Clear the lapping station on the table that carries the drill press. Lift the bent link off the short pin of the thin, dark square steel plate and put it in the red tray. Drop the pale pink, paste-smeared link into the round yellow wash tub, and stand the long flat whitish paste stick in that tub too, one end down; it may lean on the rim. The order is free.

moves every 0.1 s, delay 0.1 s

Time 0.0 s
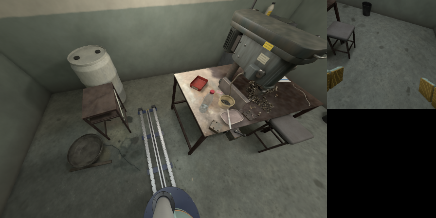C555 R698626194564576511530489405176e599453185

hold
B500503500
B500513500
B500525500
B499538500
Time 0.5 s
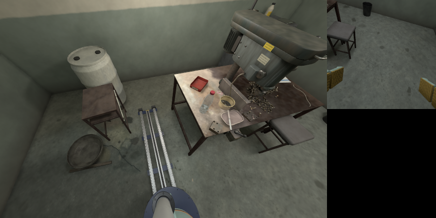C555 R698627194564576512530489405176e599453183

B499548500
B500555500
B499559501
B499562500
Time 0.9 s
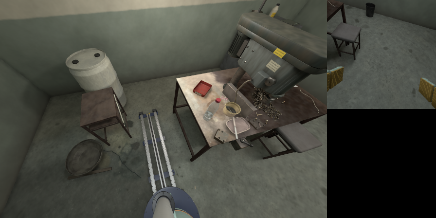C555 R698627194564576511530489405176e600453181

B499561500
B499556500
B500549500
B500540500
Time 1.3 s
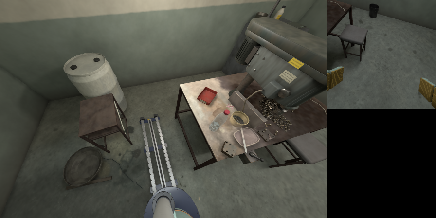C555 R699626194565576511529489405176e600453182

B499530500
B499517500
hold
hold
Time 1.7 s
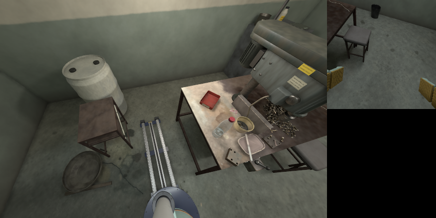C555 R698626194565576510529488405176e599453184

hold
hold
hold
R501505509501498501460
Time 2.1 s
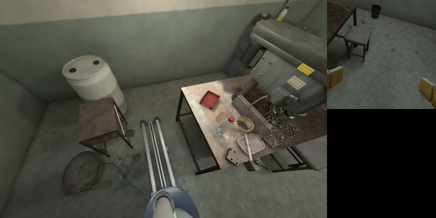C555 R699626194564576511530489405176e599453185

R502511521501495502460
R503518533502492504460
R503521541503490505460
R504524547503489505460
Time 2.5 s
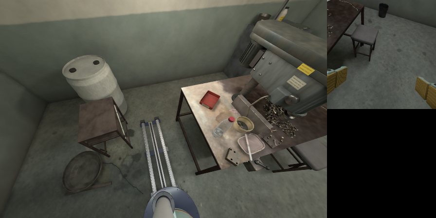C555 R700632204560578517537492408156e604455187

R504525549503488505460
R503526549503487505460
R503525549503487505460
R504525549503487505460
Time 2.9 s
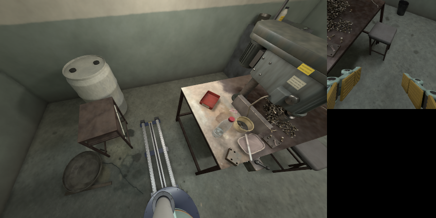C555 R701642224551581528552497415098e614462194

R504525549502487505460
R503526549501488505460
R503526549501488504465
R504525549501488503500
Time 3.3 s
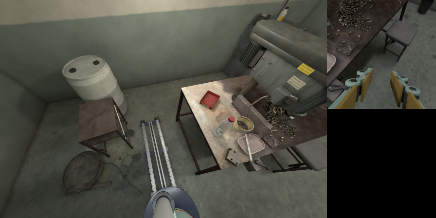C555 R703653245539585537566502425041e625471204

R504525548500488503500
R503525549499488503500
R504525549499488502500
R504524549499488501500
